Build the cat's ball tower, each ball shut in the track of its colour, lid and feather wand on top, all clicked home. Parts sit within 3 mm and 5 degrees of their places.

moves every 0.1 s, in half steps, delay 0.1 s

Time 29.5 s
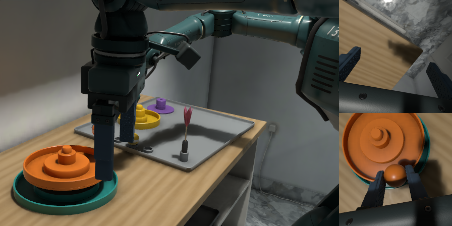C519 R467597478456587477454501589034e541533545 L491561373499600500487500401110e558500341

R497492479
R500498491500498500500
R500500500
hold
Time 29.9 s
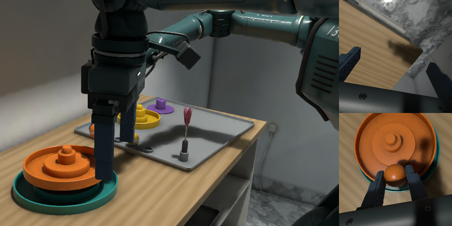C519 R467596476456587476453501588034e540533544 L491561373499600500487500401110e558500341

R501502502
R500512500
R500526500
R500544500
R500554500
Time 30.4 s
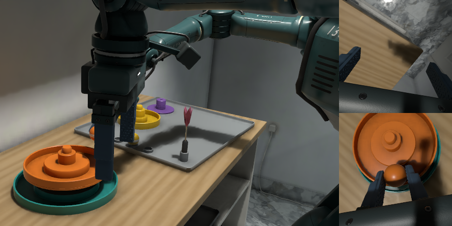C519 R467600476456587476453501588034e540536543 L491561373499600500487500401110e558500341

R500552500501500502500
R500544500
R500534500
R498522501
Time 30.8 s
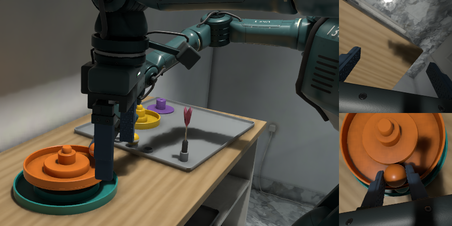C519 R467610476456587476453500588034e539541542 L491561373499600500487500401110e558500341

R500512500
hold
hold
hold
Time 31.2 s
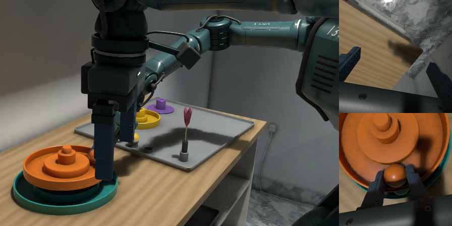C519 R467612476456587476453500588034e539542541 L491561373499600500487500401110e558500341

R500498500500500500510
hold
hold
hold
hold
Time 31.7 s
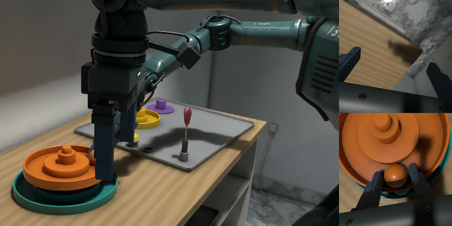C519 R467612476456587476453500588044e539542542 L491561373499600500487500401110e558500341

hold
R500482500
R500464504
R504448528e508462527
R509444557500500500518e521464550
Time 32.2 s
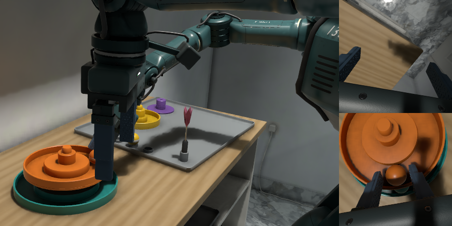C519 R467606478456587476453500588044e540537544 L491561373499600500487500401110e558500341

R513458584e536474569 Le501498502
R517480603
R519496615
R518500614
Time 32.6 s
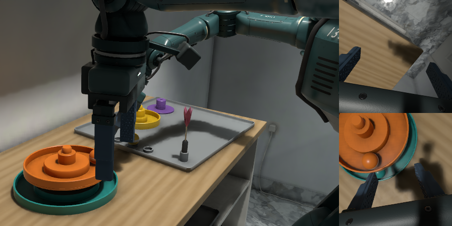C519 R471600498456586476453500588062e549534560 L491561373499600500487500401110e558500341

R518504614
R519506615
R518506614
R518508614e556504547
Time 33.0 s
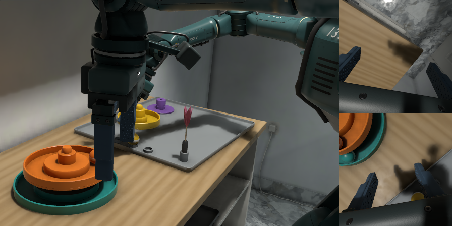C519 R475601522456586476453500588062e562536573 L491561373499600500487500401110e558500341

R518508614e555502540
R518508614e552502535
R518510614
R517510616
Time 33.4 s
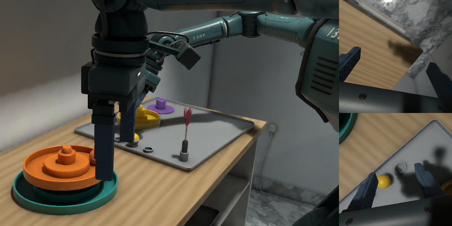C519 R479603546456586476453500588062e573537580 L491561373499600500487500401110e558500341

R518510614500498500500
R517508612
R518508614
R517508603
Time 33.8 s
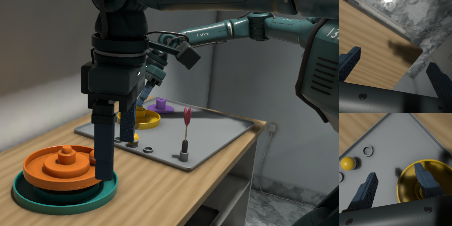C519 R483604570456586476452500588062e580540584 L491561373499600500487500401110e558500341

R513506580
R508504555
R504502528
hold
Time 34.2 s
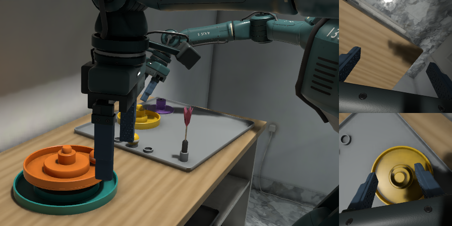C519 R485605583456586476452500588062e582541584 L491561373499600500487500401110e558500341

hold
hold
R500512500
R499524498
R499540498
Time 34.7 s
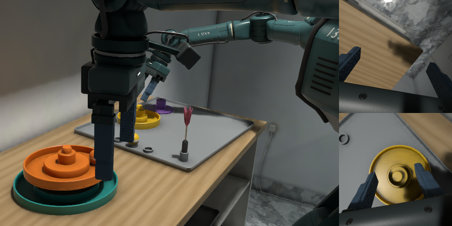C519 R485607583456587476452500588062e581542584 L491561373499600500487500401110e558500341

R499550498
R502550499
R500542500
R500530500
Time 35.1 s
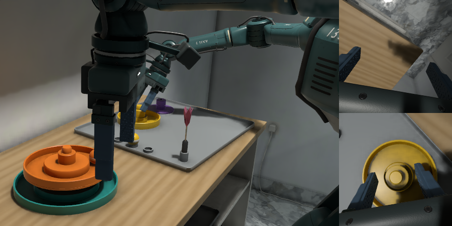C519 R485616583456587476452500588062e579546582 L491561373499600500487500401110e558500341

R500522500
R500510500
hold
R500500500
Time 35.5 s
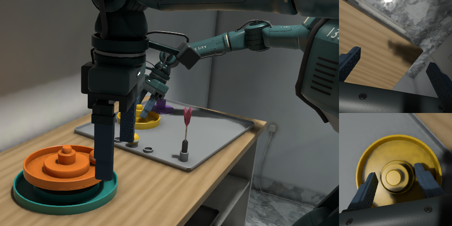C519 R485620583456586476452500588062e579547582 L491561373499600500487500401110e558500341

R500500500500500500460
R500500500500500500460
R500500500500500500460
R500500500500500500460
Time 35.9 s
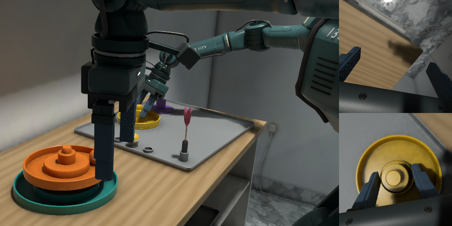C519 R485620583456586476452500588043e579547582 L491561373499600500487500401110e558500341

R500500500500500500461
hold
hold
hold
R500482500
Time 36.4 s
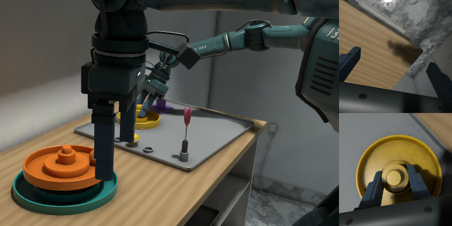C519 R485620583456586476452500588039e579547582 L491561373499600500487500401110e558500341

R499464494e503476505
R489448465
R479446429
R472452406
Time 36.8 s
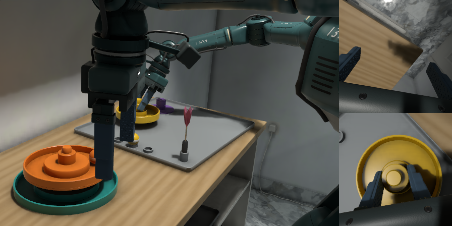C519 R483611575456586476452500588038e579542583 L491561373499600500487500401110e558500341

R470458398
R470464393
R469468391
R469472391
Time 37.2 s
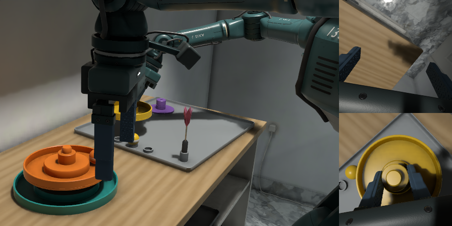C519 R476603553456587476452500588038e572538580 L491561373499600500487500401110e558500341

R469472391
R469474391e446478461 Le502500499
R467474392500502500500
R467476392
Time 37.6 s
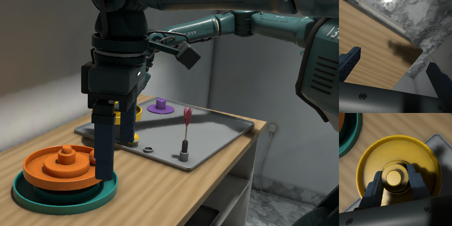C519 R469598530456586476452500588038e561534572 L491561373499600500487500401110e558500341

R469476391
R469476391
R469478391
R469480391
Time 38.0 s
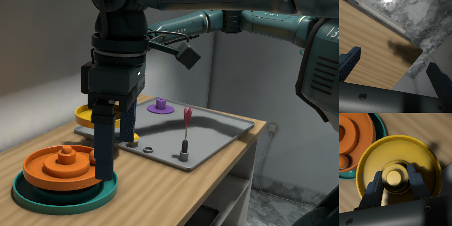C519 R462593507456587476453500588038e549532559 L491561373499600500487500401110e558500341

R468478390e447484417
R467480388
R466482391
R470490393
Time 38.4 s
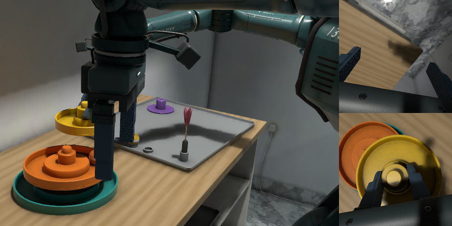C519 R455589484456587476453500588038e539530541 L491561373499600500487500401110e558500341

R472494401
R478504423
R485512453
R494512481
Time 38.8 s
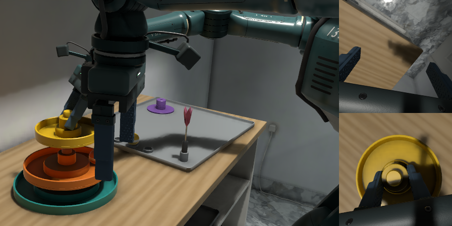C519 R450590468456587476453500588038e534532525 L491561373499600500487500401110e558500341

hold
hold
R502510499
R502522499
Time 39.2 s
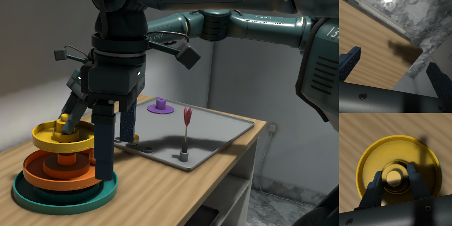C519 R450591467456586476453500588038e534533524 L491561373499600500487500401110e558500341

R502528499
R502526499
R502526499
R500526500
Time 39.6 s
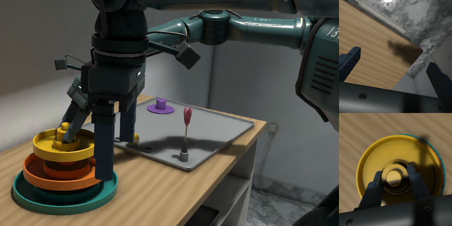C519 R451597467456586476453500588038e534536524 L491561373499600500487500401110e558500341

R500526500
R500530500
R500536500502500499500
R500542500
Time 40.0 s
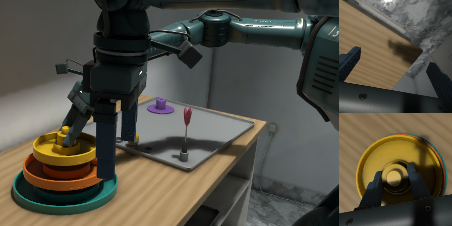C519 R451598467455586476453500588039e534537524 L491560373499600500487500401110e558500341

hold
hold
R500526500
R500512500
R500502500
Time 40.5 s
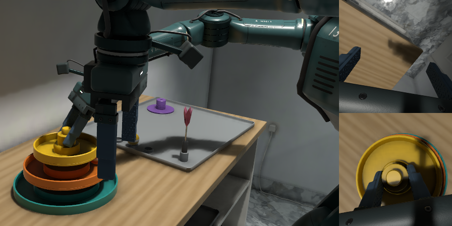C519 R451598467454586476453500588038e534537525 L491561373499600500487500401110e558500341

R500492500
R500490500
hold
hold
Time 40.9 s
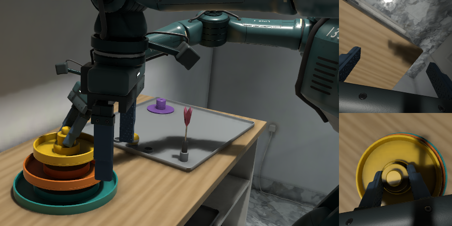C519 R450598467455586476453500588038e534536524 L490561373499600500487500401110e558500341

hold
R502496499500500500518
R502500499
R502502499
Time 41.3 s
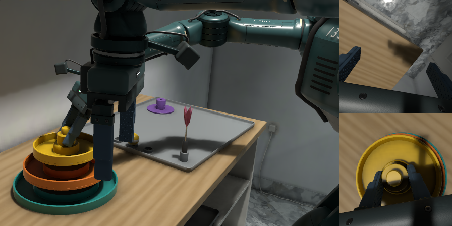C519 R450597467455586476453500588045e534536524 L491561373499600500487500401110e558500341

hold
hold
hold
hold
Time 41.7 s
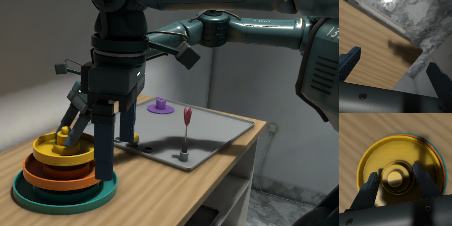C519 R451598467455586477453500588056e534536524 L491561373499600500487500401110e558500341

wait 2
R500484500
R502466503
R509446516
R517442534500500500496
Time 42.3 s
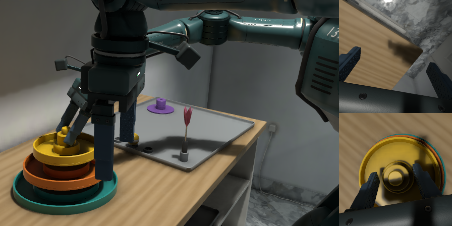C519 R451594467456586477453500588056e534533526 L491561373499600500487500401110e558500341

R531466563
R544502583
R551524595e536490597
R551532595
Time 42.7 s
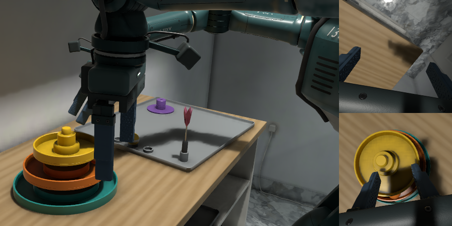C519 R458589481455586477453499588052e540529544 L491561373499600500487500401110e558500341

R550534593
R549536592501498497500
R547538593
R547538593
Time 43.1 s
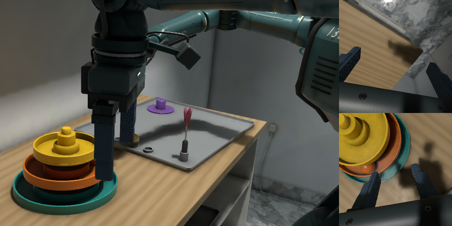C519 R469595500456587477452499588052e551530561 L491561373499600500487500401110e558500341

R549538592
R548538590
R547536588e562514553
R543534581e559510545
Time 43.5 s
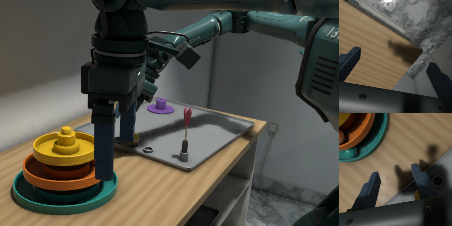C519 R479603520456587477452499588052e564534574 L491561373499600500487500401110e558500341

R534526564e545508532
R521518541e531506519
R509508520e514502508
Re504500503
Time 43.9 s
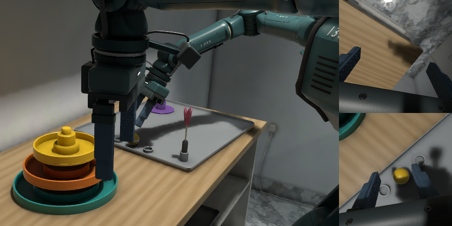C519 R485608532456587477452500588052e571535579 L491561373499600500487500401110e558500341

hold
hold
R498512501
R497524499
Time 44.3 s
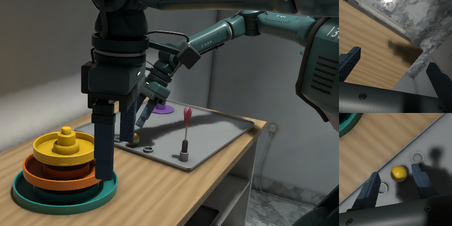C519 R485609532456587477452499588052e571535579 L491561373499600500487500401110e558500341

R497540499497498499500
R497550499
R497550499500500500500
R499542498
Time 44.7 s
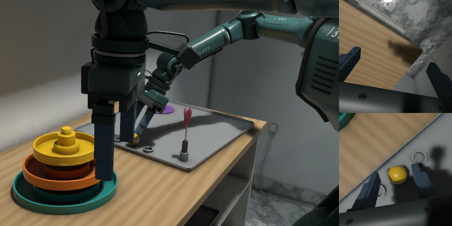C519 R485617532457587475451501587052e569540577 L491561373499600500487500401110e558500341

R500530500
R500522500
hold
hold
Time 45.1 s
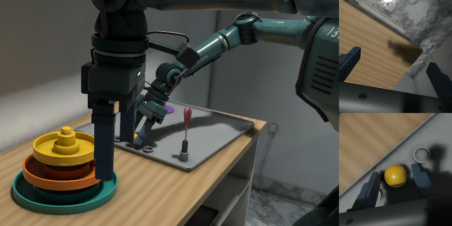C519 R485624532457587476452500588052e568542576 L491561373499600500487500401110e558500341

R500500500
R500500500500500500460
R500500500500500500460
R500500500500500500460
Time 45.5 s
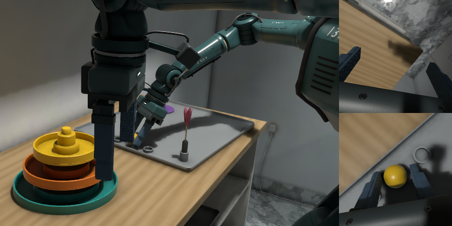C519 R485624532457587476452500588038e568542576 L491561373499600500487500401110e558500341

R500500500500500500462
hold
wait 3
R500484500
R500464496
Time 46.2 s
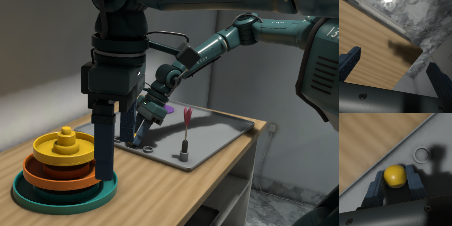C519 R485623532457587476452500588034e568542577 L491561373499600500487500401110e558500341

R491442475e495468498
R482432451
R472432429
R468440415
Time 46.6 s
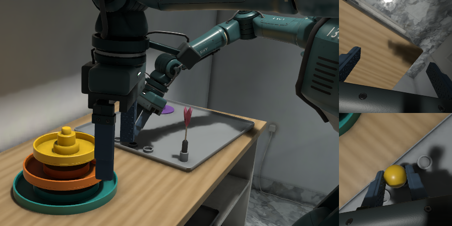C519 R482611525457587476452500588034e564535574 L491561373499600500487500401110e558500341

R465448409
R464450408
R466454407
R465454405501502502500e449476437
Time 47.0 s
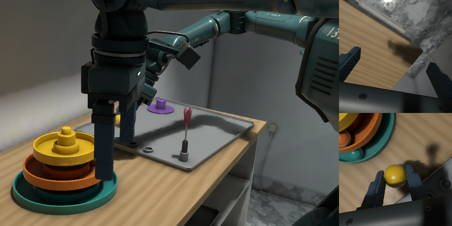C519 R475600506457587476452500588034e552532563 L491561373499600500487500401110e558500341

R463456406e448474428
R463456406
R464458408
R468460415
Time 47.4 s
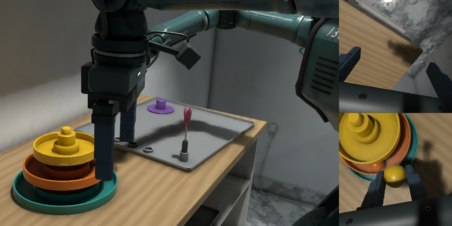C519 R467591485456587477452500588034e542527548 L491561373499600500487500401110e558500341

R475470436
R483478457
R491490480
R498496492
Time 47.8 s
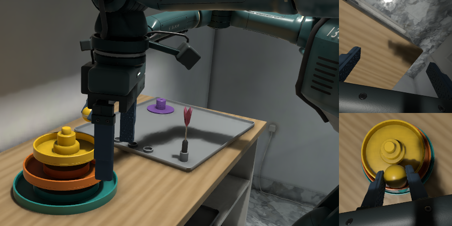C519 R462585473456587477452500588034e538526538 L491561373499600500487500401110e558500341

hold
hold
R498512501
R498526501
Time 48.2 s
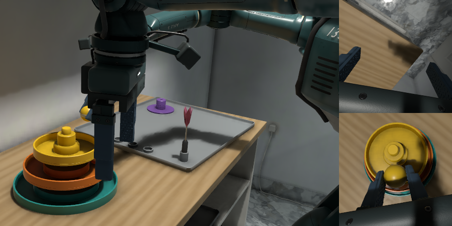C519 R462585473456587476452500588034e538526538 L491561373499600500487500401110e558500341

R498544501
R497554499498500501500
R498554501
R500544500
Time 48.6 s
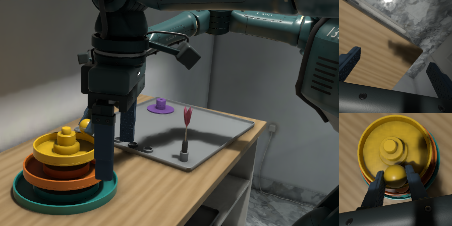C519 R461596473456586476452500588034e538532538 L491561373499600500487500401110e558500341

R500532500
R500524500
hold
R500504500
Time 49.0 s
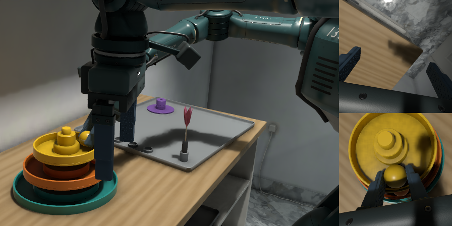C519 R461601473456586476452500588034e537535537 L491561373499600500487500401110e558500341

hold
hold
R500500500500500500510
hold
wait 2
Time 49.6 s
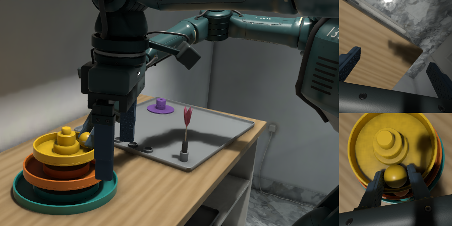C519 R461601473456586476452500588044e537535537 L491561373499600500487500401110e558500341

hold
hold
R500484500
R502466503
R507450524500502500500e511462524
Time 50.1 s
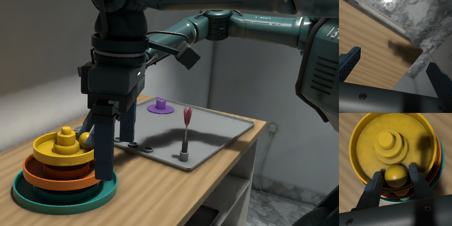C519 R462598473456586476452500588044e538533538 L491561373499600500487500401110e558500341

R513450552500504500514e521460546
R522466580500506500500e534472568
R528488599500506500500e540490579
R530502607501508497500
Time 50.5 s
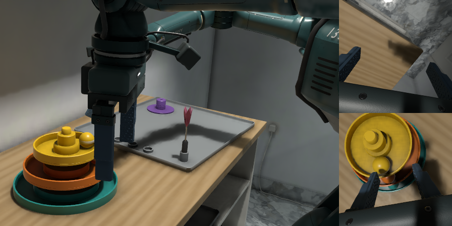C519 R466590488454586478456500590058e544527551 L491561373499600500487500401110e558500341

R528506608499508498500
R530510607500506500500
R529512610500506500500
R530514607502508499500
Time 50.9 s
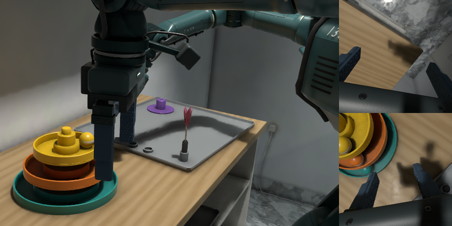C519 R472592511453586480460500592058e556528567 L491561373499600500487500401110e558500341

R528514608502508499500
R530516607500506500500e562504550
R530516607499506498500
R530514607499508498500
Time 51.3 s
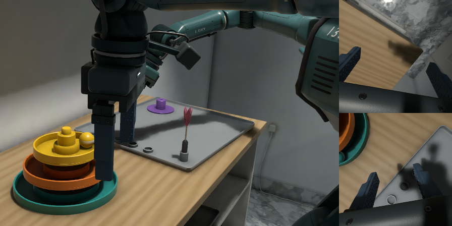C519 R479595534453586482465500594058e569530577 L491561373499600500487500401110e558500341

R528516608500508500500
R527516606500508500500
R528516608502508499500
R529516605502508499500
